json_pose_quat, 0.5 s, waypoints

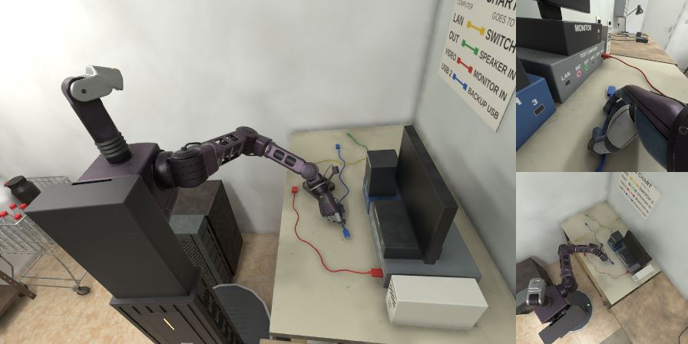R 136 -604 879, -6 -58 -81, -99 10 0, 19, tips 14 17 91, 14 62 91, 5 37 62, -8 34 56, -18 33 50. Base. Camera -499 -464 1632, 77 15 -62, 5 -98 -18
{"arm": {"position": [0.136, -0.604, 0.879], "rotation": [0.229, 0.637, -0.706, 0.207], "gripper": 0.019, "thumb": [0.014, 0.017, 0.091], "index": [0.014, 0.062, 0.091], "middle": [0.005, 0.037, 0.062], "ring": [-0.008, 0.034, 0.056], "little": [-0.018, 0.033, 0.050]}, "base": [0.000, 0.000, 0.000]}

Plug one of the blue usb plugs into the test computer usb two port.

{"arm": {"position": [0.142, -0.542, 0.904], "rotation": [0.229, 0.637, -0.707, 0.206], "thumb": [0.014, 0.017, 0.090], "middle": [0.005, 0.036, 0.061], "little": [-0.018, 0.033, 0.049]}}
